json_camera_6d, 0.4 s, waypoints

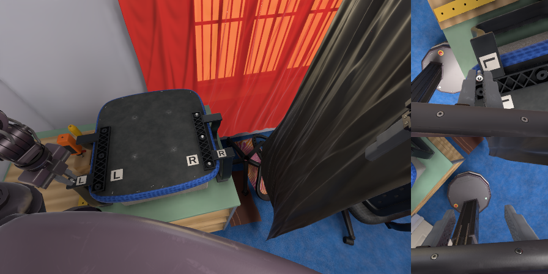R 288 36 266, 0 57 82, 89 37 -25, 69. L -420 131 573, 4 58 82, 20 -81 56, 10. Base. Head 17 55. Camera 846, 0 -57 -82
{"right": {"position": [0.288, 0.036, 0.266], "rotation": [0.447, -0.736, 0.509, 0.895, 0.369, -0.252], "gripper": 0.069}, "left": {"position": [-0.420, 0.131, 0.573], "rotation": [-0.979, -0.139, 0.151, 0.200, -0.806, 0.557], "gripper": 0.010}, "base": [0.000, 0.000, 0.000], "head": [0.296, 0.960]}

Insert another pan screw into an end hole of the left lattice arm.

{"right": {"position": [0.288, 0.036, 0.266], "rotation": [0.445, -0.734, 0.513, 0.895, 0.365, -0.255], "gripper": 0.069}, "left": {"position": [-0.360, 0.135, 0.575], "rotation": [-0.924, -0.281, 0.261, 0.380, -0.760, 0.527], "gripper": 0.007}, "base": [0.000, 0.000, 0.000], "head": [0.296, 0.960]}
